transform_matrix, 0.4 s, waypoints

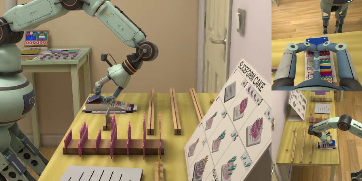R 382 -206 60, -76 0 -65, 39 80 -45, 5, tips 0 -9 133, 8 4 133, -12 7 140. Base. Camera 602 -1570 463, -5 96 -27, 100 5 -2
matrix: -0.520 0.386 -0.762 0.382 0.595 0.804 0.002 -0.206 0.613 -0.452 -0.648 0.060; gripper: 0.005; thumb: 0.000 -0.009 0.133; index: 0.008 0.004 0.133; middle: -0.012 0.007 0.140
base: 0.000 0.000 0.000

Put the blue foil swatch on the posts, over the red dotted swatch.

matrix: -0.525 0.390 -0.756 0.386 0.597 0.802 -0.001 -0.206 0.606 -0.452 -0.654 0.061; gripper: 0.012; thumb: 0.000 -0.009 0.132; index: 0.008 0.005 0.132; middle: -0.021 0.013 0.144
